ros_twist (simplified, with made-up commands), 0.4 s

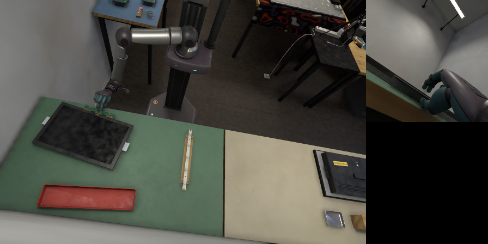R 461 -424 881, 92 -11 -38, 38 -5 92, 21, tips 15 29 124, 24 65 126, 6 65 125, -10 40 66, -22 39 60. Base. Camera 998 1 1922, -48 7 -87, -16 97 16

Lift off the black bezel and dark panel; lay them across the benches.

twist: {linear: {x: 0.019, y: -0.004, z: -0.001}, angular: {x: 0.00, y: 0.00, z: 0.00}}
gripper: {position: 0.021}
thumb: {thumb_x: 0.000, thumb_y: 0.000, thumb_z: 0.000}
index: {index_x: 0.000, index_y: 0.000, index_z: 0.000}
middle: {middle_x: 0.000, middle_y: 0.000, middle_z: 0.000}
ring: {ring_x: 0.000, ring_y: 0.000, ring_z: 0.000}
little: {little_x: 0.000, little_y: 0.000, little_z: 0.000}
cmd_vel: {linear: {x: 0.000, y: 0.000}, angular: {z: 0.000}}
